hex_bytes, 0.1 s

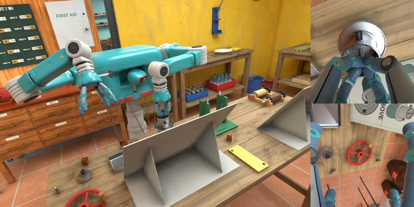R -240 264 575, 22 88 -41, -22 -37 -90, 126, tips 0 -73 123, 72 0 123, 0 72 123, -72 0 123. L -7 410 737, 0 100 1, 62 -1 78, 5, tips 0 8 123, 7 0 122, 0 -11 121, -8 0 123. Base. Camera 1358, -5 43 90, 99 11 0

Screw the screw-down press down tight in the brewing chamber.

800800800800800800000800800800800800800800800800800800800802806800800800800FF180080080080080080080080080D800800800800800800
